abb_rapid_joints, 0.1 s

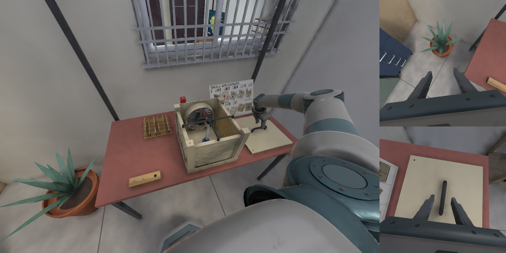R joints 70 71 -106 60 -105 60 104, 474 -836 88, -9 -40 -91, -98 22 0, 54. L joints 106 89 -98 137 -108 88 72, 460 484 374, 38 18 -91, 42 -91 0, 69. Torso joints 769. Base. Camera 123 -38 777, 61 -33 -72, -47 -88 0
T_ROB_R: MoveAbsJ [70.4,71.2,-105.8,60.2,-105.2,59.8,103.6], vmax, fine, tool0;
T_ROB_R: g_MoveTo 54.0;
T_ROB_L: MoveAbsJ [106.3,88.7,-98.1,136.6,-107.6,87.6,72.3], vmax, fine, tool0;
T_ROB_L: g_MoveTo 69.0;
Set_torso [769.0];
Set_base [0.0,0.0,0.0];

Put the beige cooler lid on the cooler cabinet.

T_ROB_R: MoveAbsJ [69.3,70.5,-105.9,58.7,-104.6,58.6,103.0], vmax, fine, tool0;
Set_base [0.1,0.0,0.0];
